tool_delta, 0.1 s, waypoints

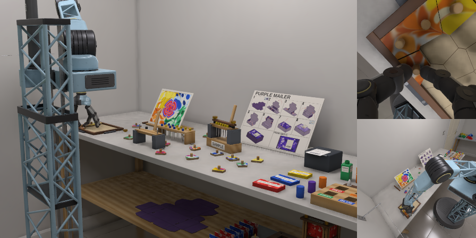R -579 544 2669, -2 100 -1, 100 2 5, 10, tips 0 -18 176, 30 95 176, 0 15 178, -30 95 176. Camera 583, 0 19 98, 100 0 0

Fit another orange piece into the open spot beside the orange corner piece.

R501500494500500500504t500497500i500500500m500503500r500500500
